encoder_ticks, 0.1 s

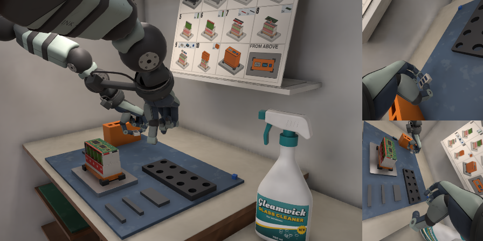R joints 154 48 37 116 37 -20 -58, 476 -193 179, -1 0 -100, 76 65 0, 31, tips 12 9 91, 13 69 92, 6 36 62, -8 34 56. L joints 128 24 38 96 33 2 -28, 596 150 72, 1 0 -100, -98 18 -1, 7, tips 15 -25 90, 15 -51 92, 6 -37 54, -8 -34 48. Torso joints 711. Base. Camera 192 -672 378, 55 79 -28, 81 -58 -2
3803,2594,2473,3365,2466,1816,1383,31,12,9,91,13,69,92,6,36,62,-8,34,56,3509,2316,2483,3146,2422,2069,1728,7,15,-25,90,15,-51,92,6,-37,54,-8,-34,48,711,0,0,2048

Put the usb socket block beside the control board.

3802,2594,2473,3365,2466,1816,1383,31,12,10,91,13,69,92,6,36,61,-8,34,56,3576,2306,2511,3266,2497,2109,1857,0,15,-32,87,16,-44,88,6,-37,53,-8,-34,48,711,0,0,2048
